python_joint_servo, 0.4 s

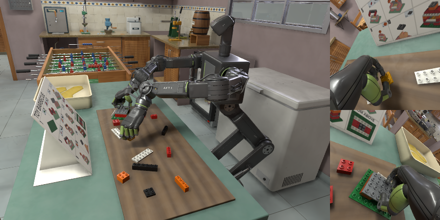R joints 87 3 -89 70 50 -86 83, 597 34 40, 1 -2 -100, 97 -25 1, 13, tips 18 27 106, 17 67 108, 6 44 74, -10 40 66, -22 39 60. L joints 106 51 -114 92 62 -76 92, 572 356 48, 0 -1 -100, -71 -71 1, 8, tips 17 -31 106, 18 -62 107, 6 -45 63, -10 -43 56, -22 -42 51. Torso joints 343. Base. Camera 606 1222 581, -19 -89 -42, -98 19 4
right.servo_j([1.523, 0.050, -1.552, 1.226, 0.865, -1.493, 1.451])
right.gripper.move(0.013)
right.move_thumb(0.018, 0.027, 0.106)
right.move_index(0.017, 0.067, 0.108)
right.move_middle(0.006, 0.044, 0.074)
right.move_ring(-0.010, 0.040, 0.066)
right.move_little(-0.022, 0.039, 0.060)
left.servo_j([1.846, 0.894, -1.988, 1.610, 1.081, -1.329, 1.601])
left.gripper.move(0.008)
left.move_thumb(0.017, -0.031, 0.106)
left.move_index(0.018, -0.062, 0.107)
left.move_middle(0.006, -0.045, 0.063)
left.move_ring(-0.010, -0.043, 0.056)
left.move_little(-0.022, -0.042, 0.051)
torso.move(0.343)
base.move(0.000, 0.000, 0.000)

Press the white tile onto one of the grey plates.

right.servo_j([1.538, 0.054, -1.540, 1.238, 0.876, -1.512, 1.443])
right.gripper.move(0.014)
right.move_thumb(0.017, 0.026, 0.107)
right.move_index(0.017, 0.067, 0.109)
right.move_middle(0.006, 0.043, 0.074)
right.move_ring(-0.010, 0.040, 0.065)
right.move_little(-0.021, 0.039, 0.060)
left.servo_j([1.853, 0.895, -1.995, 1.619, 1.081, -1.329, 1.607])
left.gripper.move(0.000)
left.move_thumb(0.017, -0.035, 0.104)
left.move_index(0.019, -0.057, 0.105)
left.move_ring(-0.010, -0.044, 0.056)
left.move_little(-0.021, -0.042, 0.051)
torso.move(0.344)
